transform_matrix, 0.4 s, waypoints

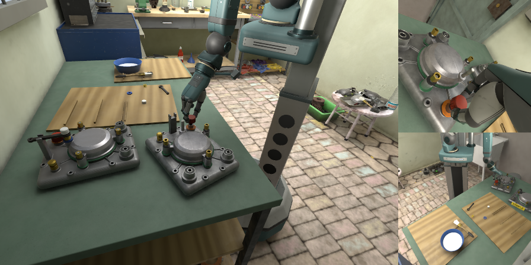R 167 440 883, 8 -1 -100, 15 99 0, 13, tips 16 28 124, 16 67 125, 7 45 62. Base. Camera -133 946 1251, 38 -71 -59, -86 -50 6
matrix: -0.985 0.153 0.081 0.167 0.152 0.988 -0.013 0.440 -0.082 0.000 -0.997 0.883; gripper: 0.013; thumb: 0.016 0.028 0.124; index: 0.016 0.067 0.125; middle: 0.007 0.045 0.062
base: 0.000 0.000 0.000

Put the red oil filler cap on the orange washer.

matrix: -0.985 0.152 0.079 0.167 0.151 0.988 -0.012 0.440 -0.080 0.000 -0.997 0.872; gripper: 0.000; thumb: 0.017 0.043 0.120; index: 0.018 0.052 0.121
